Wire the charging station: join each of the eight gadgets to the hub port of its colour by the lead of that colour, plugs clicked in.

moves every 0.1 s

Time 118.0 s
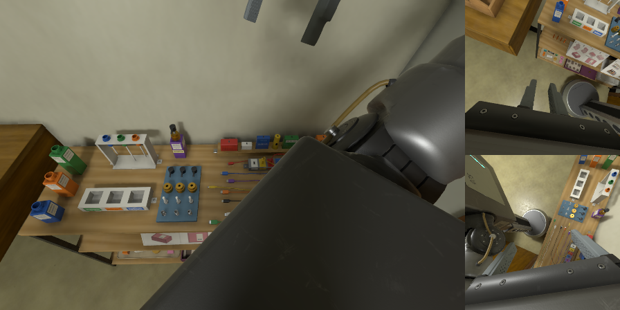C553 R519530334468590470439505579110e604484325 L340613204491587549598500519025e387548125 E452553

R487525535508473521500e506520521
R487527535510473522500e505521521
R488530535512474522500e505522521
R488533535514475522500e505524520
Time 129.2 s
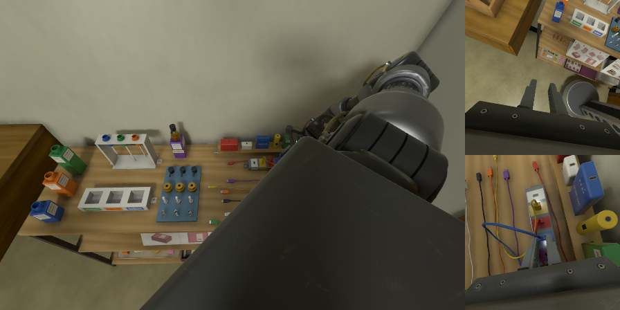C553 R559684389450587499498500600016e602567358 L340613204491587549598500519025e387548124 E452553

hold
hold
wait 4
R501501500
R501503500500501500500
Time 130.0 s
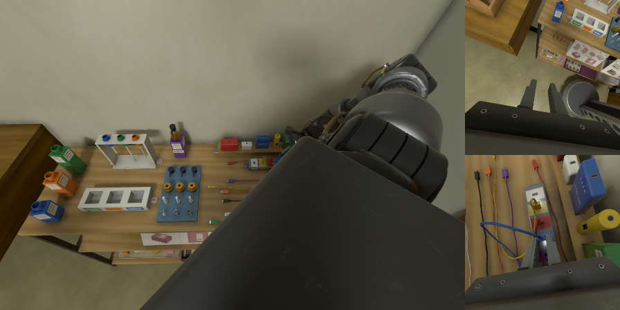C553 R559685389450587499498500600016e602568358 L340613204491587549598500519025e387548125 E452553

R501505500
R500506500
R500507500
R501507500
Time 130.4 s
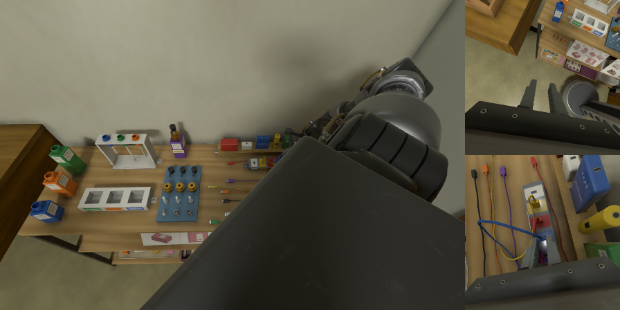C553 R559688389450586499499500600017e602570358 L340613204491587549598500519025e387548125 E452553

R501506500
R501507499
R501508499
R501509499
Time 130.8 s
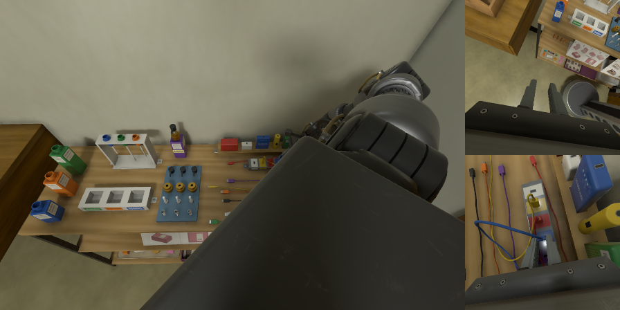C553 R559689390449586500499499600016e601572358 L340613204491587549598500519025e388548125 E452553

R501510499
R501511499
R501512499
R501515499
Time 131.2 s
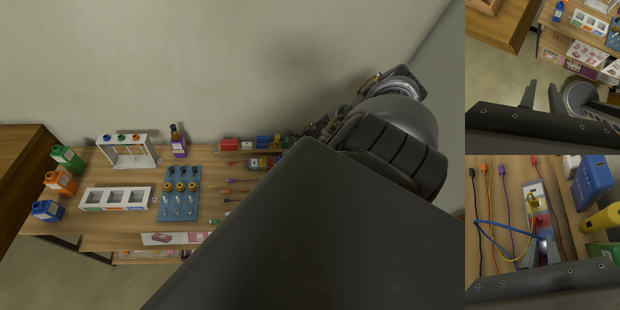C553 R560690390449586500498499600016e601574358 L340614205491587549598500519025e388548126 E452553

R501502502500500500500
R501502501499500499500
hold
R501502500500500499500
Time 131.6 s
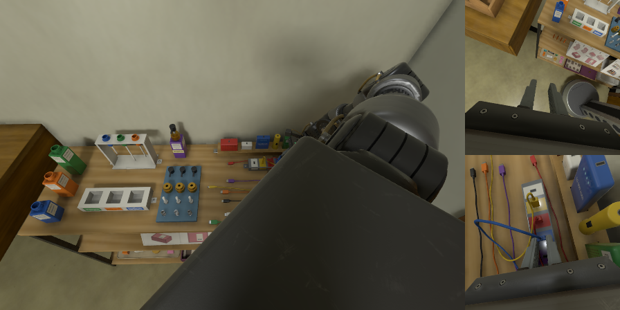C553 R559689389449586499498500600016e601573357 L340613204491587549598500519025e387548124 E452553

hold
hold
R501500499500500499500
R501499499
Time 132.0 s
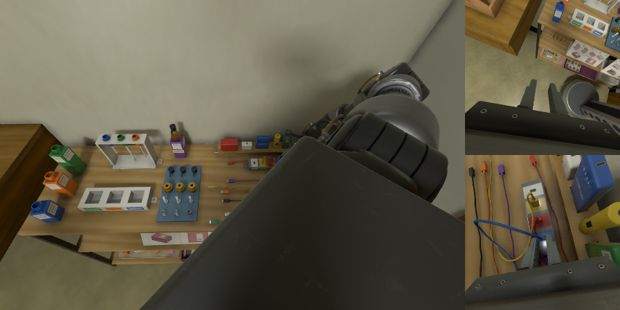C553 R559689389449586500498499600016e601573357 L340613204491587549598500519025e388548125 E452553

R501498499
hold
hold
R500499499
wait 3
R500500500500500500500
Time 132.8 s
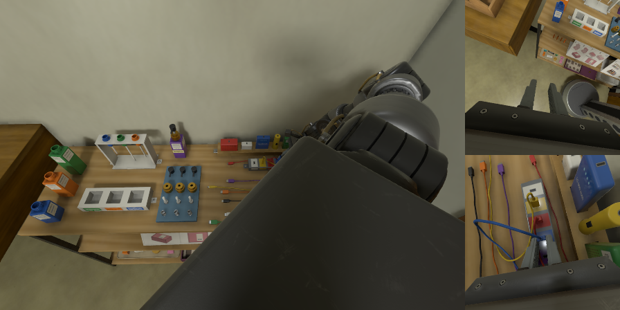C553 R559689389450586500498499600016e601572357 L340613204491587549598500519025e387548124 E452553

hold
hold
hold
R500500500500500500510
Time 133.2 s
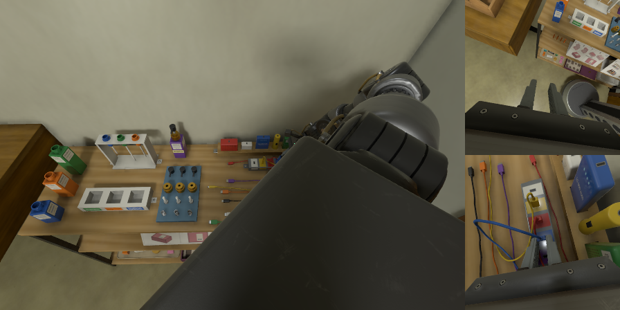C553 R559689389450586500499499600016e601572357 L340613204491587549598500519025e387548125 E452553

R500500500500500500509
hold
hold
R501498499
R503491499
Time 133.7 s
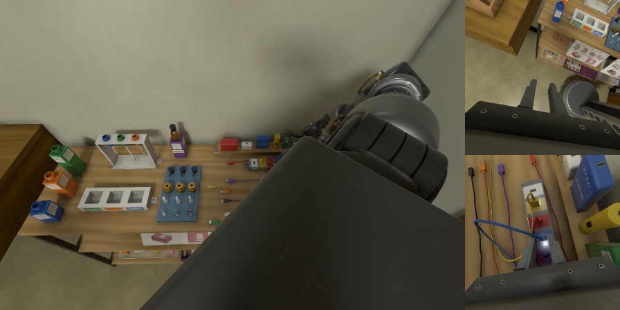C553 R559689389450586500499499600025e601572357 L340613204491587549598500519025e387548125 E452553

R505481500
R506467501500499500500
R503457501502495501500
R493458501510482503500
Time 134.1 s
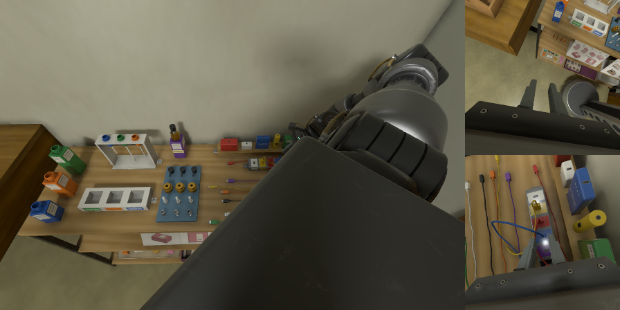C553 R561678389450586500496498600025e604561358 L340613204491587549598500519025e387548124 E452553

R483466501519469505500
R478477502524462505500
R477486502525461505500
R475493502526461505500
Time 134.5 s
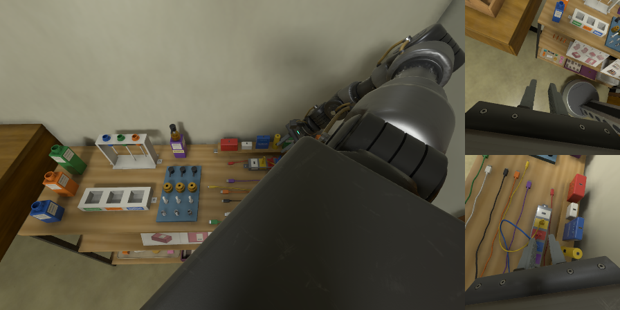C553 R554667390445583500453469583025e605553358 L340613204491587549598500519025e388548125 E452553

R474496502527462505500
R474498501528462505500
R474499501528462505500
R474500501529462505500
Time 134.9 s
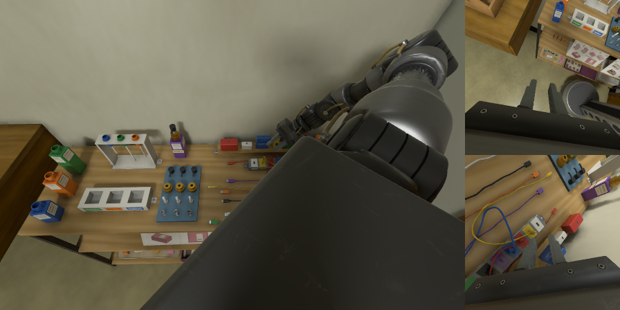C553 R543666390439579500425442532025e604557359 L340613204491587549598500519025e387548125 E452553

R474502502530463505500
R475504501530464504500
R475504502531464504500
R476505502531465505500
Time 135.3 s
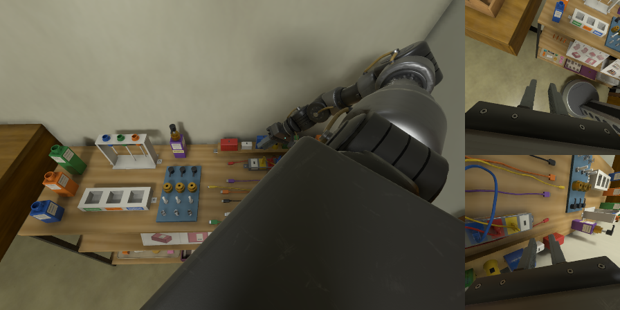C553 R533667391435576500428438468025e602563359 L340613204491587549598500519025e387548124 E452553

R476507501532465505500
R476509501533466505500
R477510501533466504500
R479512501532468504500
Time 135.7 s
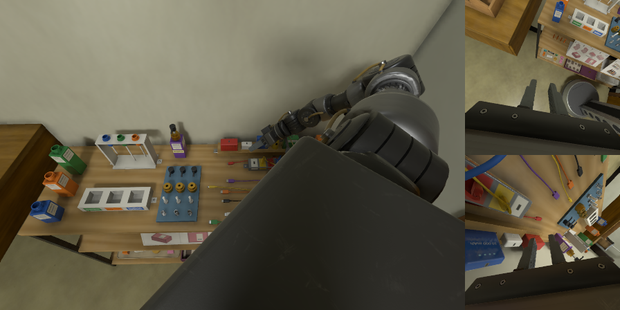C553 R525670391430571500455457422025e598570360 L340613204491587549598500519025e387548125 E452553

R480515500531469504500
R481520500527474504500
R482524500522480504500
R485526500513489503500
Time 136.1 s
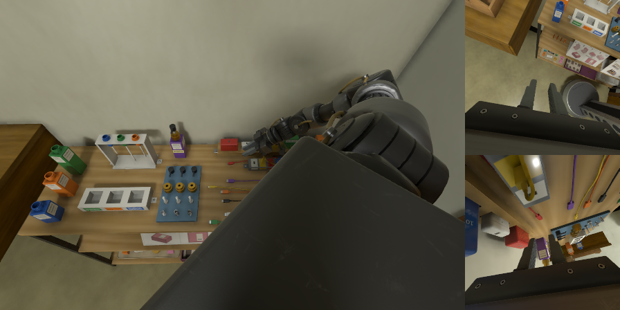C553 R516678392426567500496495400025e593580360 L340613204491587549598500519025e387548125 E452553

R490525500
R494519501
R496513500
hold
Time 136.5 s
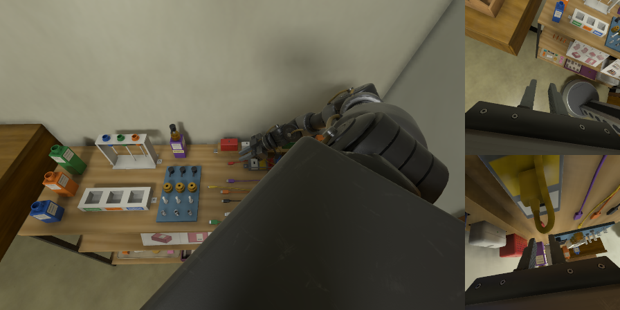C553 R512686392425566500500499400025e588588359 L340613204491587549598500519025e387548124 E452553

hold
hold
R500500500
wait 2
R500501500
R497503500
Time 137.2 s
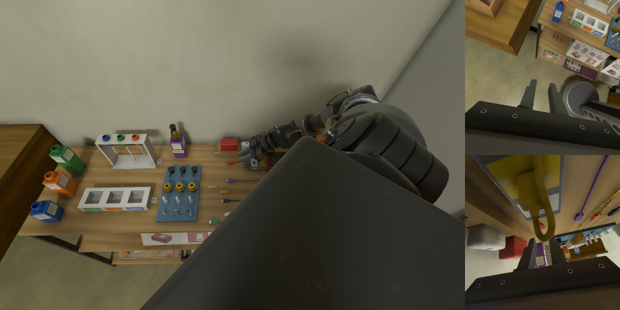C553 R512687392425566500500499400025e588588359 L340613204491587549598500519025e387548125 E452553

R492507500
R487512501
R484516501501500501500
R483517501
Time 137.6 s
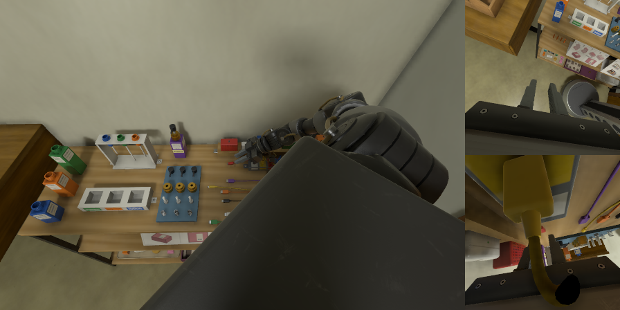C553 R507692392424565500500500400025e583593359 L340613204491587549598500519025e387548125 E452553

R485517501
R490514501
R493512499
R495508500
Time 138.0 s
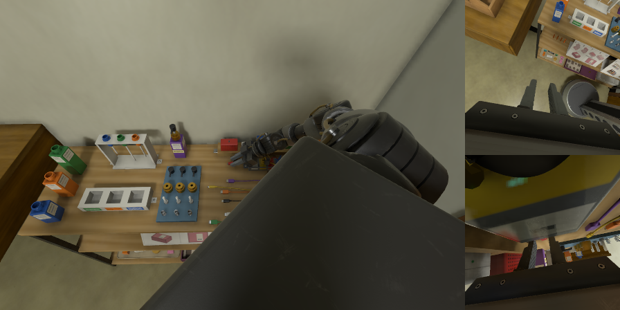C553 R503697392424565500500500400025e577599358 L340613204491587549598500519025e387548125 E452553

R497505500
hold
hold
R500501500500500500475
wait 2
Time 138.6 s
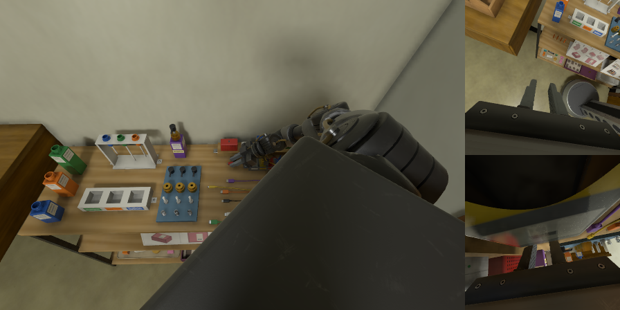C553 R502698392424565500500500400025e576600358 L340613204491587549598500519025e387548125 E452553

hold
R499501501
hold
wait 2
R500494501
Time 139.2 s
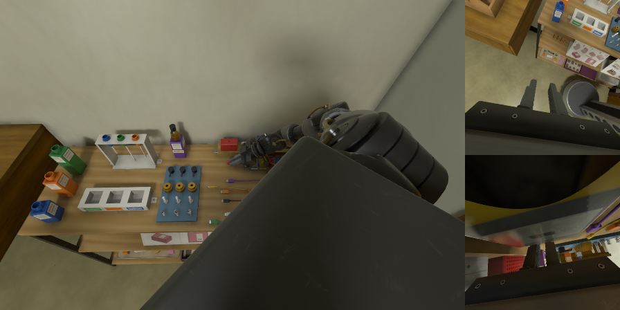C553 R502698392424565500500500400012e576600358 L340613204491587549598500519025e387548125 E452553

R502484501500501499500
R504469501497503499500
R505460500492506498500
R505462500482515498500
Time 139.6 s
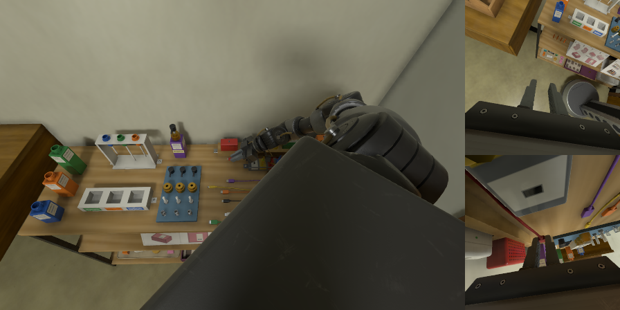C553 R504688392426567501495496400012e583591360 L340613204491587549598500519025e387548124 E452553

R504469500472525498500
R503476501466531499500
R502479502465532499500e510483502
R502480503466532498500e507485503
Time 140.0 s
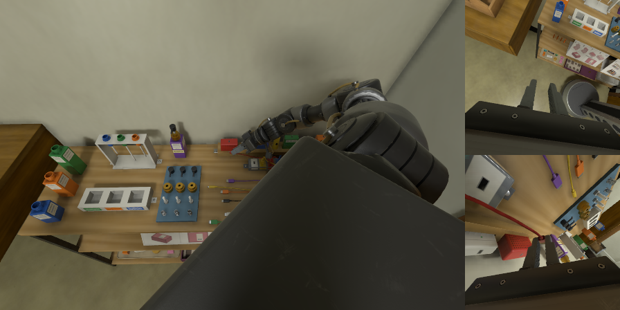C553 R505677393427568500459457419012e589583361 L340613204491587549598500519025e387548125 E452553

R502480502466532498500
R502480503466532498500
R501480504466533498500
R501480505466533498500
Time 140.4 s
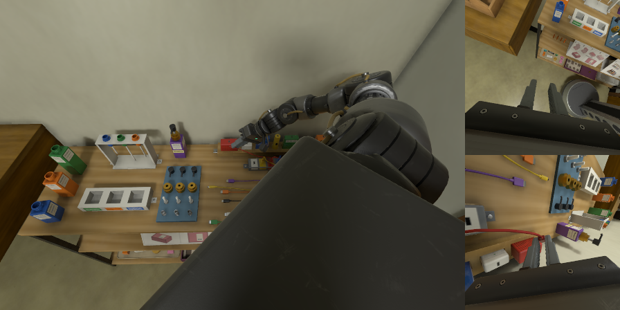C553 R505669394429571500432432472012e592578362 L340613204491587549598500519025e387548125 E452553

R501481506467533498500
R500482509467533498500
R499483511467534498500
R497486514468534498500
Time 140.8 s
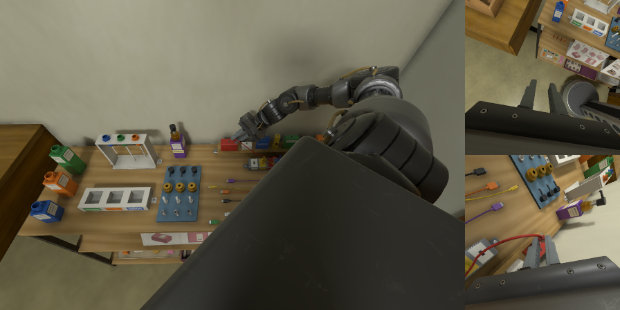C553 R505662397431572499432436536012e593575362 L340613204491587549598500519025e387548125 E452553

R496489516468534498500
R494494518468534498500
R494498519469534497500
R494503519469534497500
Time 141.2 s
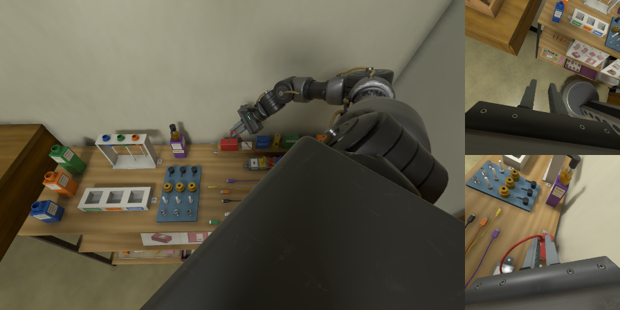C553 R504659404433574499460465585012e589578364 L340613204491587549598500519025e387548125 E452553

R494508518471532498500
R495518516477526498500
R496527513484519498500
R497530508491511498500
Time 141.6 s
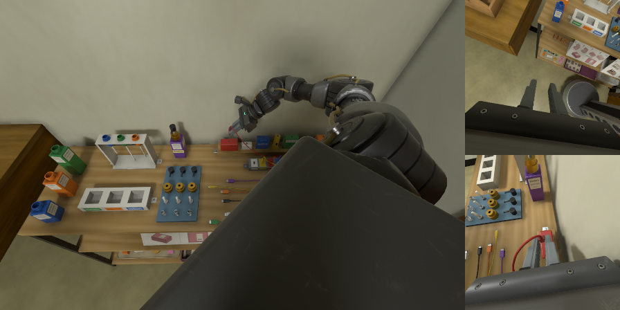C553 R502665411435576499494497600012e580585365 L340613204491587549598500519025e387548125 E452553

R498529504
R500522502
R501515500
R501506500
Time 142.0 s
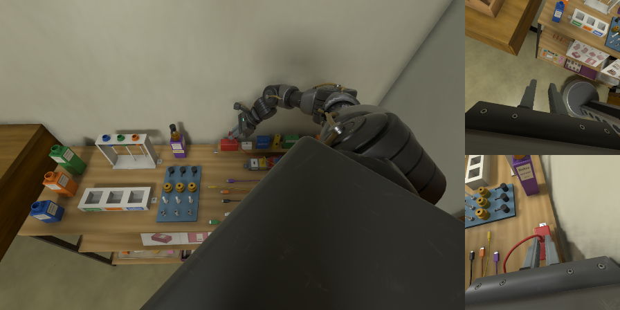C553 R501674412435576499498500600012e574591365 L340613204491587549598500519025e387548124 E452553

hold
R500500500
hold
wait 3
R499501500500500501500
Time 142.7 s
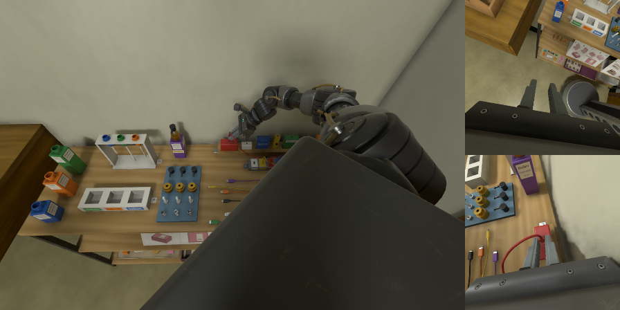C553 R501675412435576499498500600012e574591365 L340613204491587549598500519025e387548125 E452553

R499502500
R499504500
R500505500
R500506500
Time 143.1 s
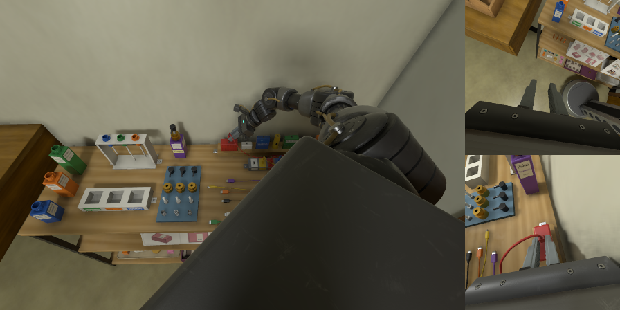C553 R501677412435576499498500600012e573592364 L340613204491587549598500519025e387548125 E452553

R500505500
R500506500
R500508500
R500509500
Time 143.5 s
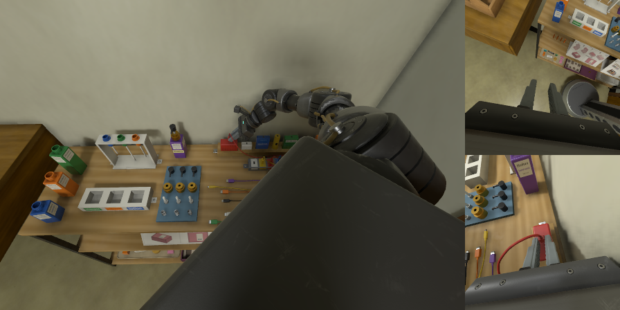C553 R501678412434575499498500600012e571593365 L340613204491587549598500519025e387548125 E452553

R500510500
R500511500
R500512500
R500515500
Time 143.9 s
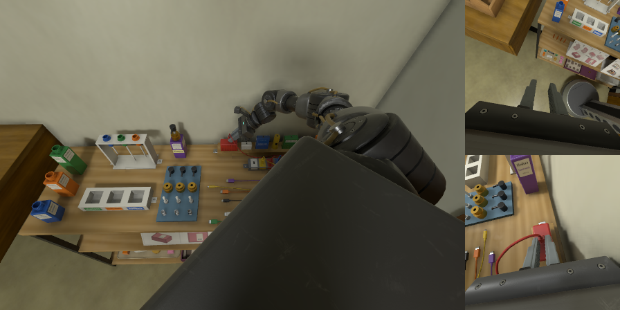C553 R501678413433575499498499600012e570594366 L340613205491586549598500519025e387548126 E452553

R500517500
R500503502499500499500
R500503501
hold
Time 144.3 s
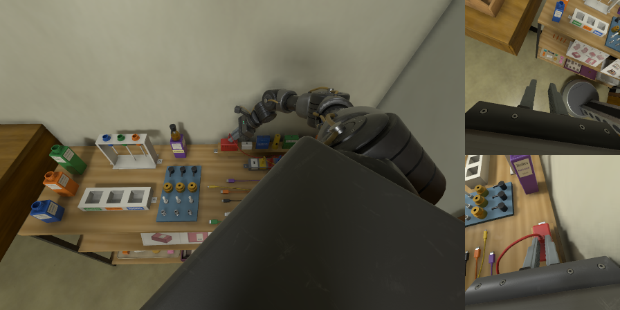C553 R501678412433574498498500600012e571593364 L340613204491587549598500519025e388548124 E452553

R500503500
hold
hold
R500501499500500498500
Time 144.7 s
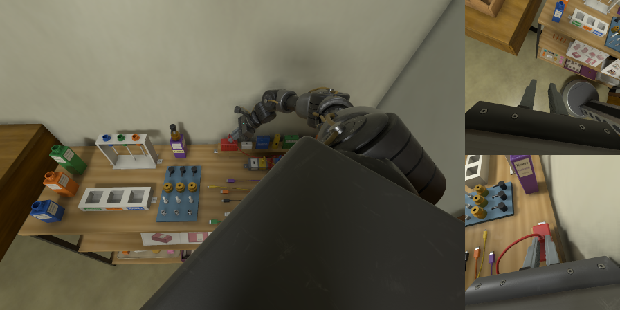C553 R501678412434575499498500600012e571593365 L340613204491587549598500519025e387548125 E452553

R500500499
hold
hold
hold
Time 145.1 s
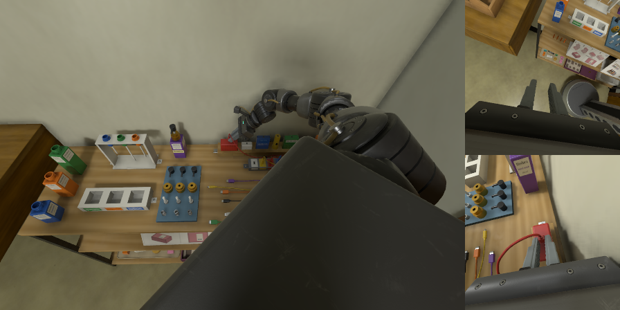C553 R501678412434575499498500600012e571593364 L340613204491587549598500519025e387548124 E452553

R500499500500500500513
hold
hold
hold
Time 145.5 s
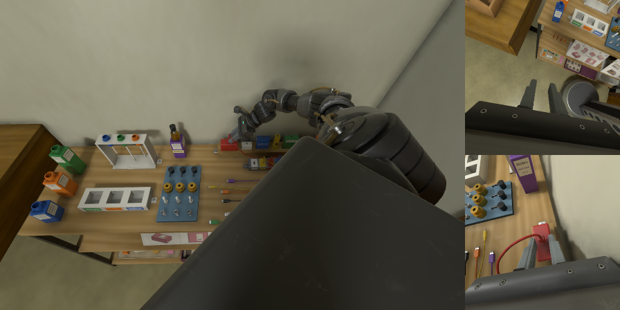C553 R501678412434575499498500600025e572593364 L340613204491587549598500519025e387548124 E452553

R502496499
R504489499
R510477498
R516465495501499500500
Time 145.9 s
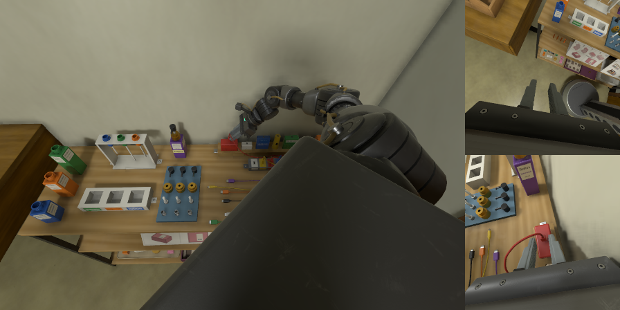C553 R503672411435576499498499600025e576590364 L340613204491587549598500519025e388548124 E452553

R520461490507491502500
R519468483518478505500
R516480478527468506500
R512490476531464506500
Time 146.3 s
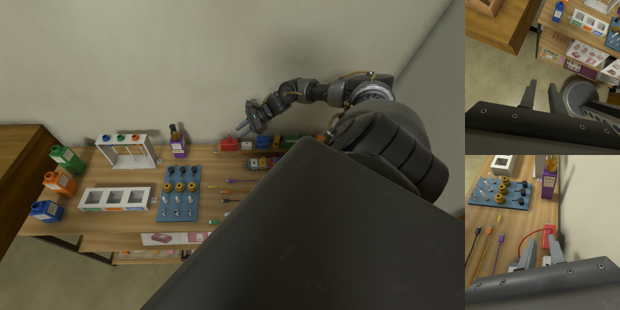C553 R510661406431573498474478594025e590579362 L340613204491587549598500519025e387548125 E452553

R509497477532464506500
R508501477533465507500
R507503478533466507500
R507505478534467507500
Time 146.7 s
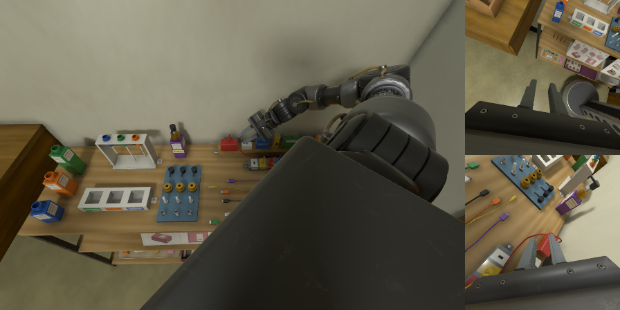C553 R513661395426568495438436546025e597574360 L340613204491587549598500519025e387548125 E452553

R506506477535467507500
R506508478535468507500
R506509478535468507500
R505510479536469508500
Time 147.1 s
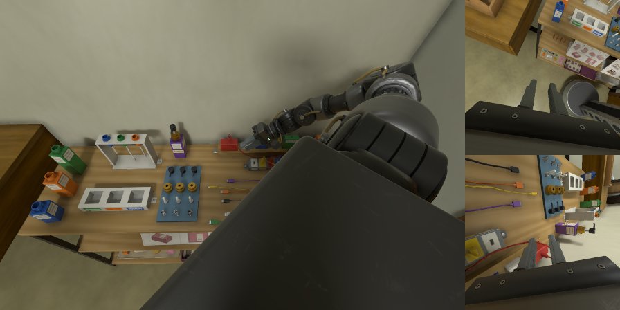C553 R516664388423564494437423490025e600572358 L340613204491587549598500519025e387548125 E452553

R504510479537469508500
R504512479537470508500
R503513480537470508500
R502515480538471509500
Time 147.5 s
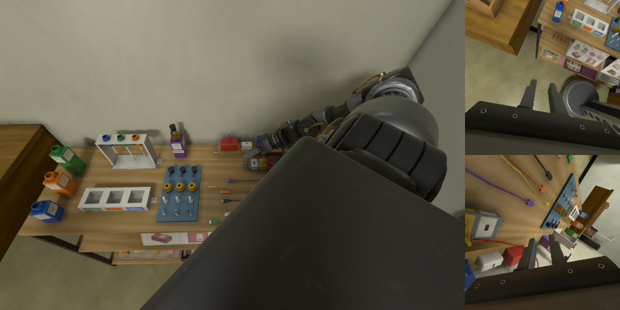C553 R517669378419558491467442425025e601575357 L340613204491587549598500519025e387548125 E452553

R500515483538472509500
R500517484538474509500
R498520485535476509500
R497524486530480508500
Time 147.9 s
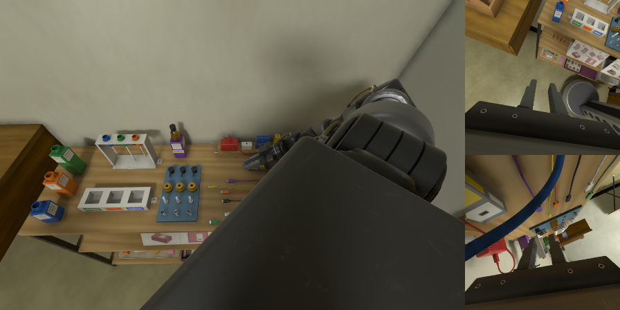C553 R517676372415552490503485401025e599581355 L340613204491587549598500519025e387548125 E452553

R494526489521485506500
R492528493511493503500
R492524496503498501500
R494519498
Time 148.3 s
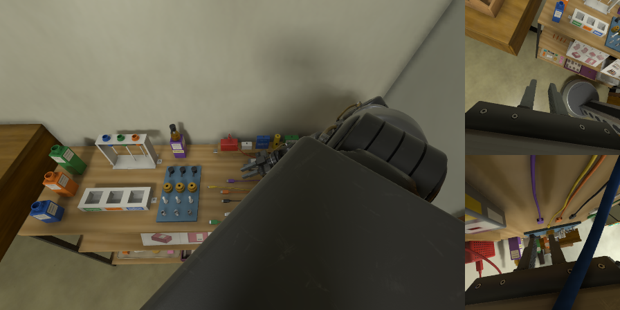C553 R514687369414550489513500401025e595592352 L340613204491587549598500519025e387548124 E452553

R497510500
R499505500
hold
hold
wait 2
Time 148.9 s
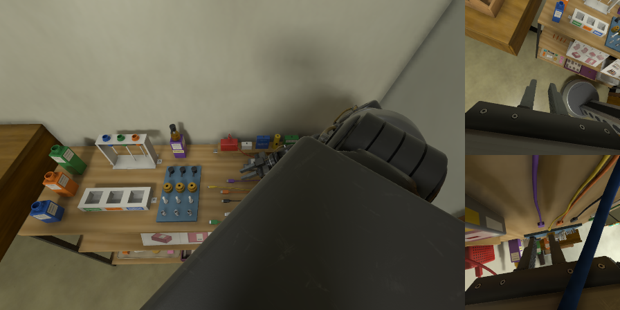C553 R513688369414550489513499401025e593595352 L340613204491587549598500519025e387548125 E452553

R495503499500504500503
R488508497501508500500
R481513496501514500500
R479515497501516500500
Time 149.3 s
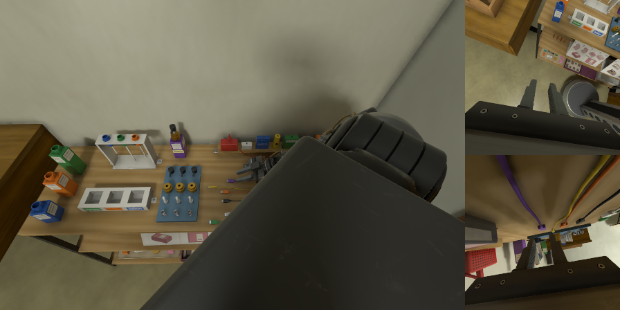C553 R508692368414550501499500400028e593598349 L340613204491587549598500519025e387548125 E452553

R482516498500512500500
R485514499
R490511500
R494508500
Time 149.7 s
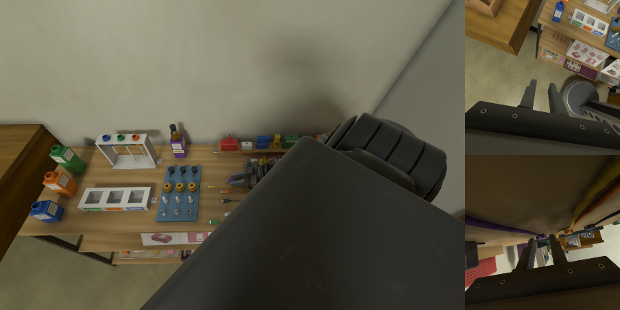C553 R503697368414550507492500400028e590605345 L340613204491587549598500519025e388548125 E452553

hold
hold
hold
R500500500500500500472
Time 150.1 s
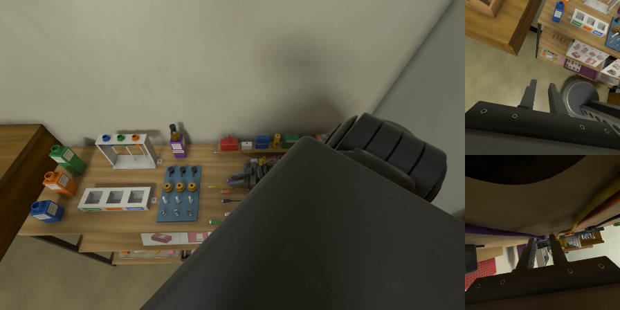C553 R503698368414550507492500400028e589606345 L340613204491587549598500519025e387548125 E452553

hold
hold
hold
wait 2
R501493500
